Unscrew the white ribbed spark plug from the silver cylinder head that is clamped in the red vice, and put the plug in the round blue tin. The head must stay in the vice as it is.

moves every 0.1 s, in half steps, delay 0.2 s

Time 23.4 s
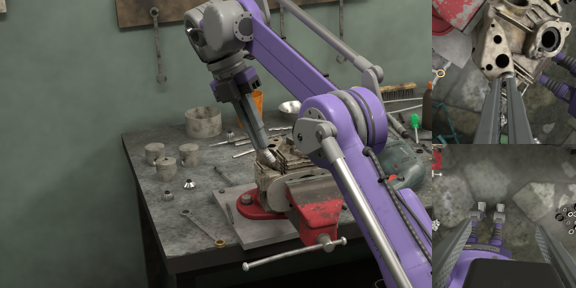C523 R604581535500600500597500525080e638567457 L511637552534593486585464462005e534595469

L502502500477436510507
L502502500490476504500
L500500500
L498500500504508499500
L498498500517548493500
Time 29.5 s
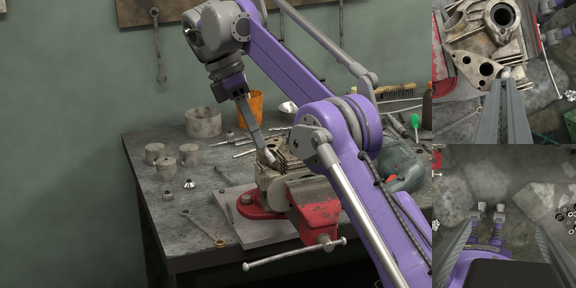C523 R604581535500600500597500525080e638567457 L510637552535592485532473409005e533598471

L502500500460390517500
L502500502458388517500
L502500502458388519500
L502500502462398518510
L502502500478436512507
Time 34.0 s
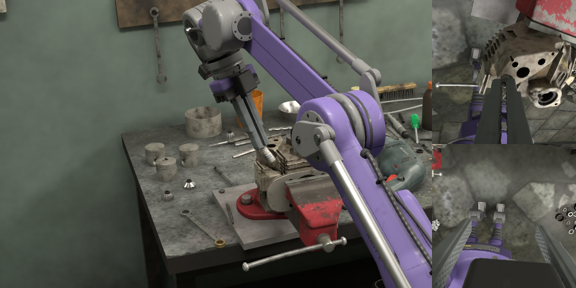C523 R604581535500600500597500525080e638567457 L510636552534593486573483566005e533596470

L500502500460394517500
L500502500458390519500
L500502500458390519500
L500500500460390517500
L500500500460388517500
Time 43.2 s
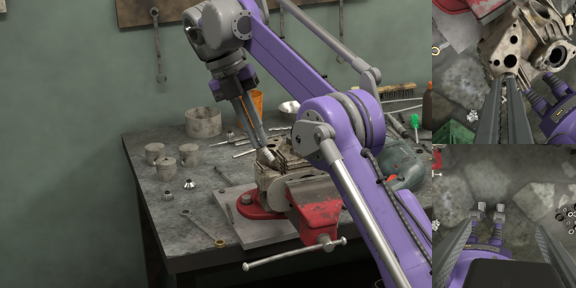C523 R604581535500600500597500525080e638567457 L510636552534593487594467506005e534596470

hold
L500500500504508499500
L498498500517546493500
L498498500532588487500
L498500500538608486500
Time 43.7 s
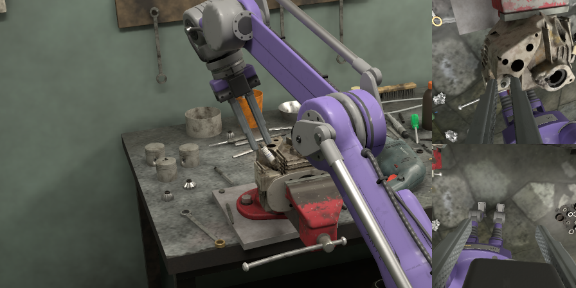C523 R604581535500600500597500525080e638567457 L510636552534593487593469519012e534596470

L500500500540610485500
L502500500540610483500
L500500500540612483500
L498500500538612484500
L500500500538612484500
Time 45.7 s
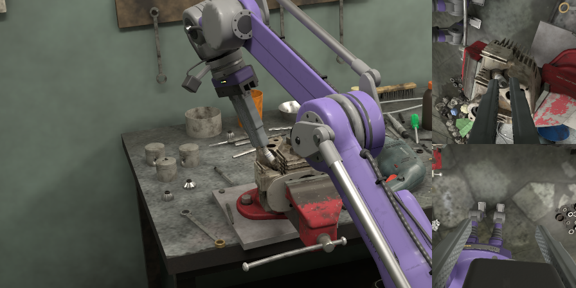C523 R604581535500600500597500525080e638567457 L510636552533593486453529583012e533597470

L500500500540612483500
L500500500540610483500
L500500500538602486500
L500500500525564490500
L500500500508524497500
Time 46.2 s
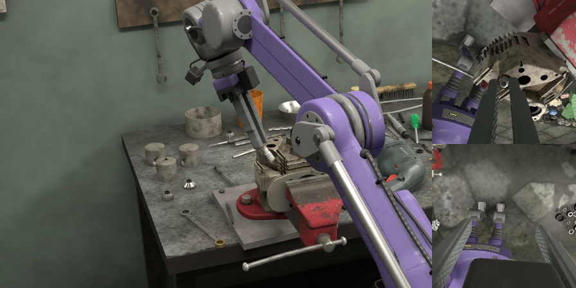C523 R604581535500600500597500525080e638567457 L510636552533593486561490579012e534596470

hold
L500500500500500500500
L500500500500500500488
hold
hold
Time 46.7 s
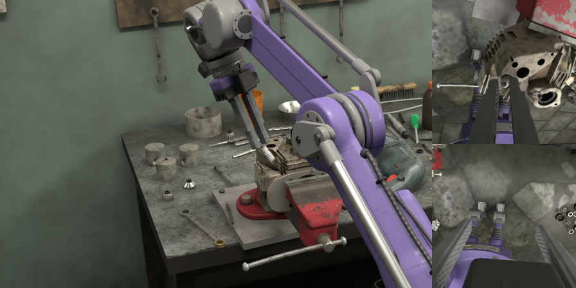C523 R604581535500600500597500525080e638567457 L510636552533593486574483565012e534596470

hold
L500500500498492500500
L500502500483454507500
L502502500468412513500
L502502500460394517500
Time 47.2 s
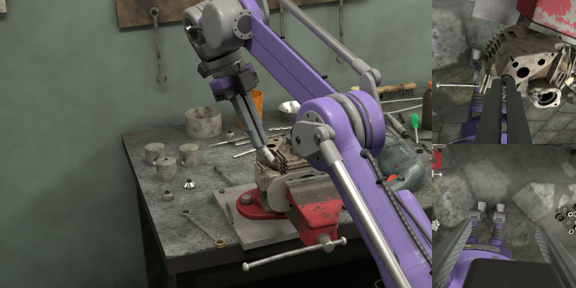C523 R604581535500600500597500525080e638567457 L510636552534593487573483566005e533596470

L502502500460390519500
L500502500460388519500
L500502500460388517500
L500502500460388517500
L500502500462388516500
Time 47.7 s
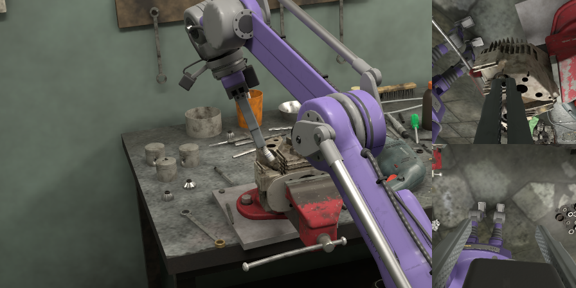C523 R604581535500600500597500525080e638567457 L510636552533593486478522595005e533597471

L500502500462388518500
L500502500460388519500
L502502500460388517500
L502502500460388517500
L502502500460388517500
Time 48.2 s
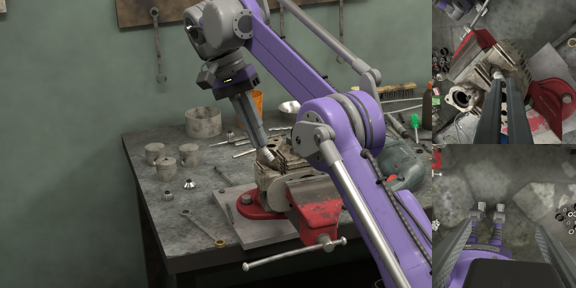C523 R604581535500600500597500525080e638567457 L510636552533593486408535516005e533597470

L502502500460388517500
L502502500460390517500
L502502500460390517500
L502502500460388517500
L502502500460388517500
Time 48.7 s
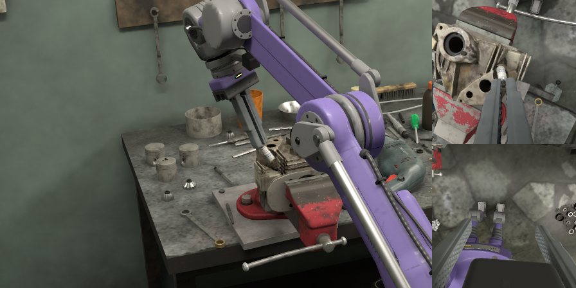C523 R604581535500600500597500525080e638567457 L510636552533593486442509419005e533597471

L502502500460388517500
L502500500462388516500
L502500500462388516500
L502500500462388516500
L502500500460388517500
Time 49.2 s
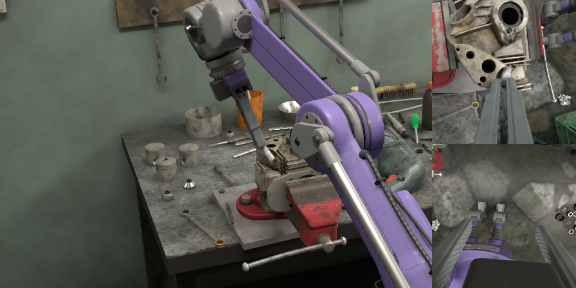C523 R604581535500600500597500525080e638567457 L510636552533593486542472413005e533597470

L502502500460388517500
L502502500460390519500
L502502500464398516510
L502502500477434510507
hold
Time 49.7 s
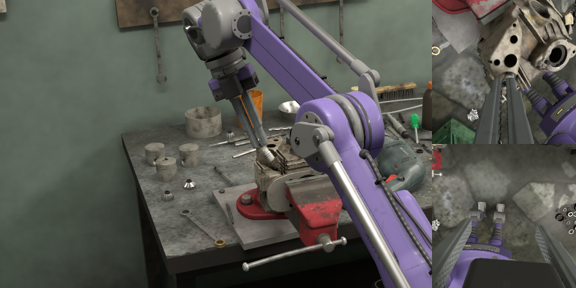C523 R604581535500600500597500525080e638567457 L510636552533593486594467505005e533597471

L500500500
L498498500502508500500
L498498500515546494500
L500500502530588487500
L500500502538608484500
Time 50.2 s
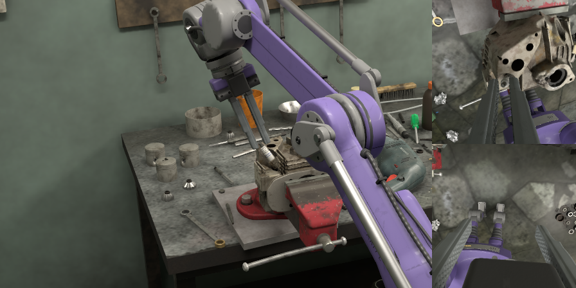C523 R604581535500600500597500525080e638567457 L510636552533593486593470518012e533597471

L500500500540610483500
L500500498540610483500
L500500500540612483500
L500500500540612483500
L500500500538612484500
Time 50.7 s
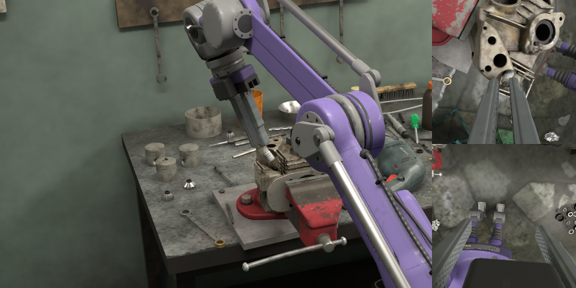C523 R604581535500600500597500525080e638567457 L510636552533593486556469423012e533597471

L500500500538612484500
L500500500540612483500
L500500500540610483500
L500500500538610484500
L500500500538612484500
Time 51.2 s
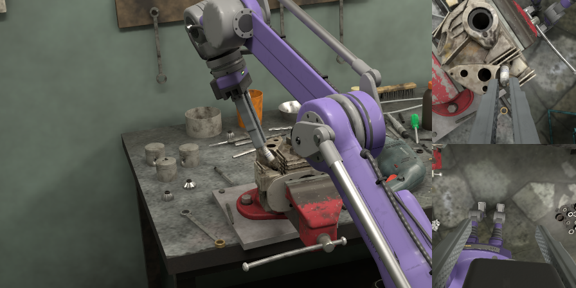C523 R604581535500600500597500525080e638567457 L510636552533594486465499406012e534596470

L500500500538612486500
L500500500538612486500
L500500500538612484500
L500500500538612484500
L500500500538612484500
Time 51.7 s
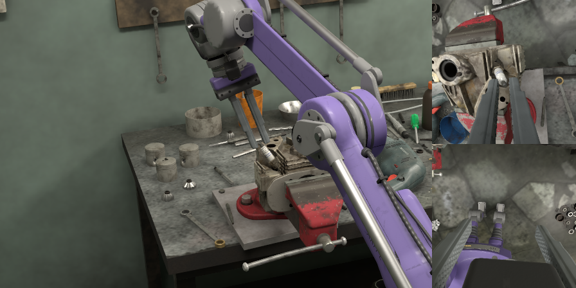C523 R604581535500600500597500525080e638567457 L510636552532594487405530488012e534596470

L500500500538612484500
L500500500538612484500
L500500500538612484500
L500500500538612484500
L500500500538612484500
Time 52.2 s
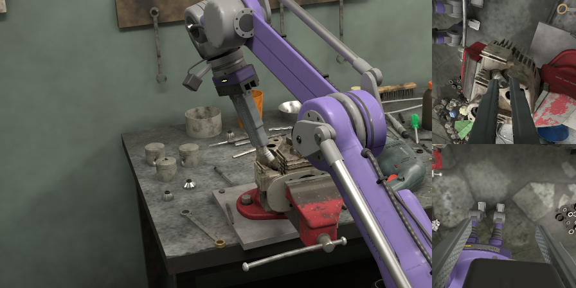C523 R604581535500600500597500525080e638567457 L510636552532594486462526589012e534596470

L500500500538612484500
L500500500538610484500
L500500500536604486500
L500500500523566492500
hold
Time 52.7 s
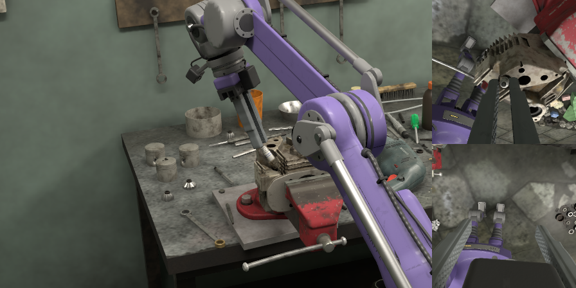C523 R604581535500600500597500525080e638567457 L510636552532594487561491579012e534596470

hold
L500500500500500498500
hold
L500500500500500500500
L500500500500500500488
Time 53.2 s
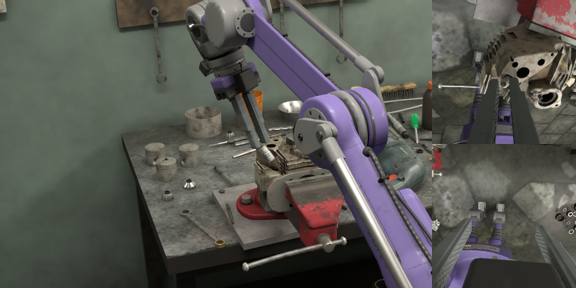C523 R604581535500600500597500525080e638567457 L510636552532594487575484564012e534596470

hold
hold
hold
L500500500498492502500
L500500500485452508500
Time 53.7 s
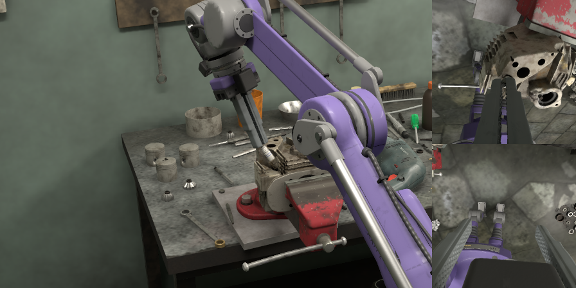C523 R604581535500600500597500525080e638567457 L510636552532594487575484564005e534596470

L500502500470412513500
L502502500464392514500
L500502500462388516500
L500502500462388516500
L500500500464388516500
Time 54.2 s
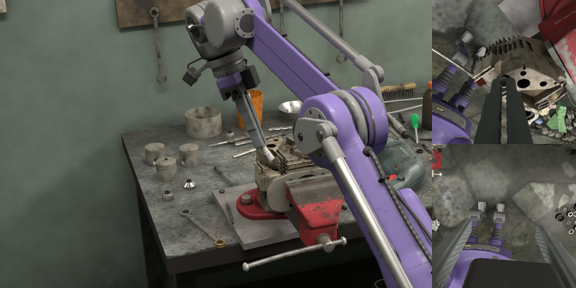C523 R604581535500600500597500525080e638567457 L510636552532594487519507598005e534595469

L500500500464388516500
L500502500464388516500
L500502500462388514500
L500502500462386514500
L500502500462388516500
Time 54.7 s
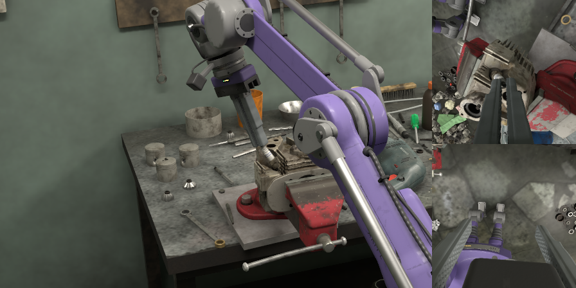C523 R604581535500600500597500525080e638567457 L510636552532594487419534548005e534596470

L502502500462388518500
L502502500462388516500
L502502500462388516500
L502502500462388516500
L502502500462388516500
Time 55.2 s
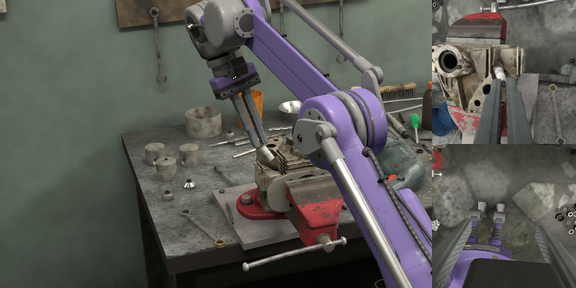C523 R604581535500600500597500525080e638567457 L510636552532594487421519442005e534596470

L502502500464388516500
L502502500464388516500
L502500500462388514500
L500500500462388514500
L500500500464388516500
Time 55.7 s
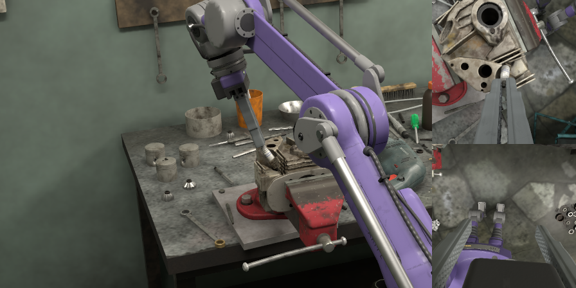C523 R604581535500600500597500525080e638567457 L510636552531594487512482402005e534596470

L502502500464388516500
L500502502464386516500
L501502504464386516500
L499504504464388518500
L498502502465396512500
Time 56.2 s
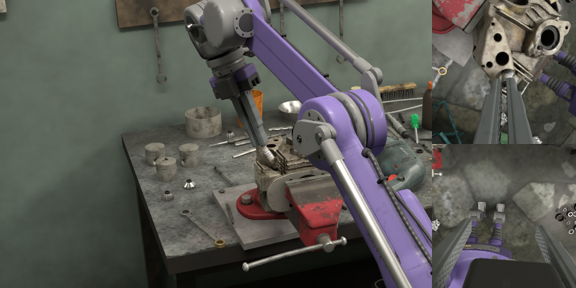C523 R604581535500600500597500525080e638567457 L510635552532594487590465473005e534596470

L496498503477426485500
L494494503496460462500
L492494501503482469500
hold
hold
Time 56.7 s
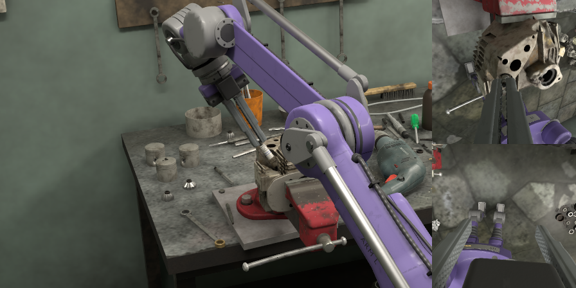C523 R603581535500600500597500525080e638567457 L509634553551586494582453532005e528599469

hold
L496496503502500500500
L490490504506498499500
L488484502508496501500
L488478502509494503500
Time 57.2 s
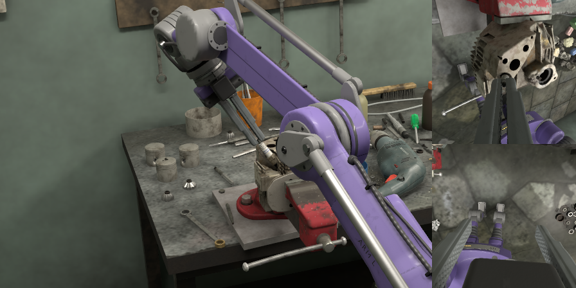C523 R604581535500600500597500525080e638567457 L508633553552585496582452532005e528599469

L484476503509494503500
L482474503511494502500
L481472505513494504500
L481468505513492506500
L485458510516490514500
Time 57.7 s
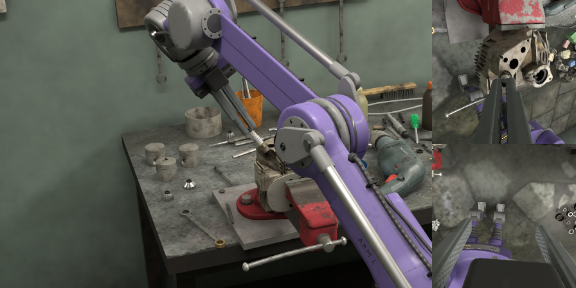C523 R604581535500600500597500525080e638567457 L504627554549587507581451531005e527596466

L495450519518492521500
L520450535521498529500
L543454554524502533500
L566464568524510533500
L577478577524516533500
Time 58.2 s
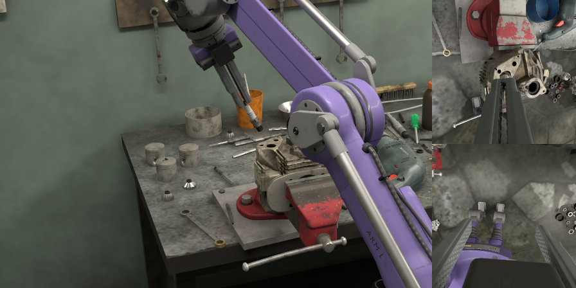C523 R604581535500600500597500525080e638567457 L506614562530592524589464527005e534588463

L583492578522520533500
L587500575517522532500
L589508573515524530500
L588518571515526530500
L590526569513528532500
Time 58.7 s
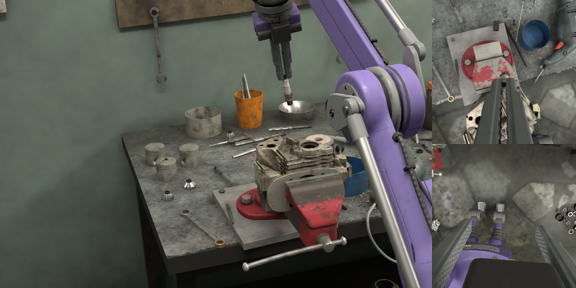C523 R604581535500600500597500525080e638567457 L529612582508593537599490505005e548587467

L589532565511528533500
L585542563509526531500
L581554562507524529500
L576566555504522526500
L566574546502518524500
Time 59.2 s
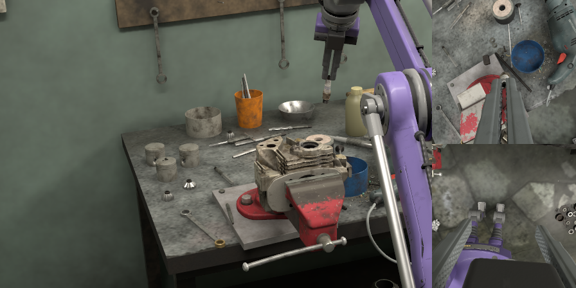C523 R604581535500600500597500525080e638567457 L552623600491588546596520480005e560591473

L548576535500512514500
L530574523499506506500
L514564514
L507550505
L504526501
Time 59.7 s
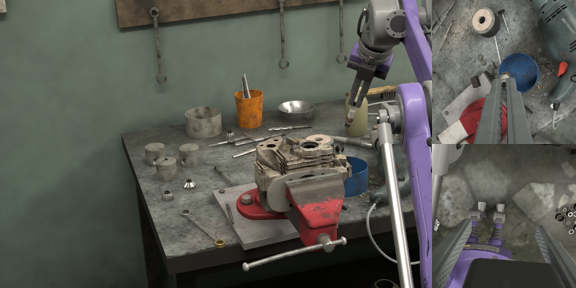C523 R604581535500600500597500525080e638567457 L564642609485587548590532471005e566597477

L502508500
hold
hold
L498520511
L496544523
L495562529
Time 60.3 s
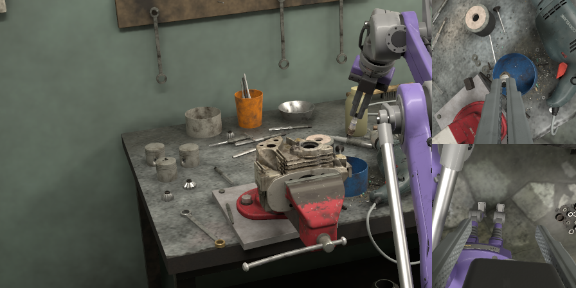C523 R604581535500600500597500525080e638567457 L564646609485587547590531471005e566596477

L497572529
L498578525
L497578519
L498564512
L499548508
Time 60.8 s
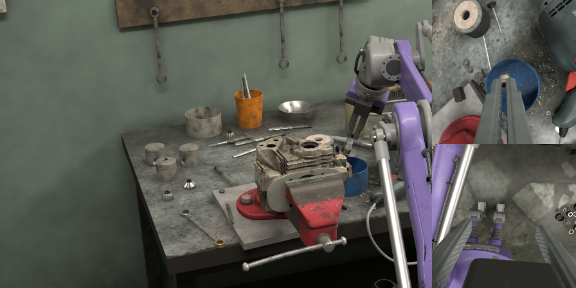C523 R604581535500600500597500525080e638567457 L563665617485587547590532471005e566608484

L500534498
L496524488
L491516481
L488514476
L483520470
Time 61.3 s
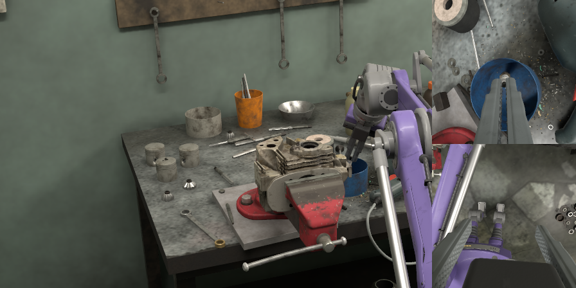C523 R604581535500600500597500525080e638567457 L562676617485587548590532471005e565607483

L481526471
L485520484
hold
L500502500
hold
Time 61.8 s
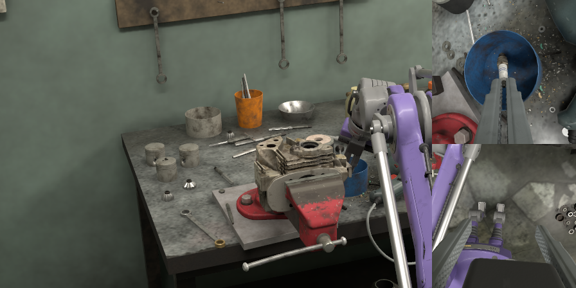C523 R604581535500600500597500525080e638567457 L559680610485587548590532471005e563601480

hold
hold
hold
L500500502
hold
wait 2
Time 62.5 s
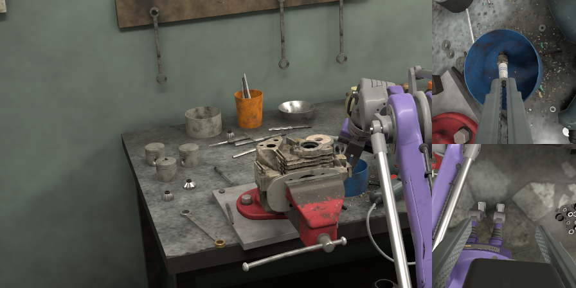C523 R604581535500600500597500525080e638567457 L559680611485587547590532471005e564601480

L500502500500500500510
L500502500500500500508
hold
hold
L500492500
L502480498
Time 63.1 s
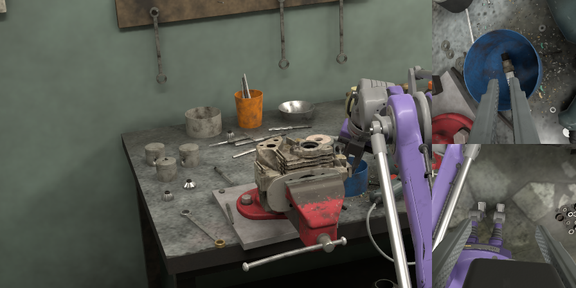C523 R604581535500600500597500525080e638567457 L559681611485587547590531471013e564601480

L501462494500500500507
L503440491
L503422491500500500533
L504408489
L504408487500500500540
